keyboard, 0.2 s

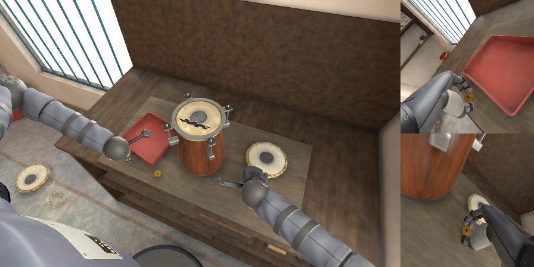R 130 727 309, -1 100 0, 29 0 96, 19, tips 15 30 124, 24 64 125, 6 65 125, -10 43 56, -22 42 50. L -318 726 439, -1 100 -1, 59 0 -81, 19, tips 13 -29 124, 24 -63 125, 6 -64 125, -10 -43 56, -22 -42 51. Base. Camera 789, -3 80 60, 100 4 0

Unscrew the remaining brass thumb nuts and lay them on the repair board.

R> d2 f22 s7 e5 x15 L> a3 f24 x14
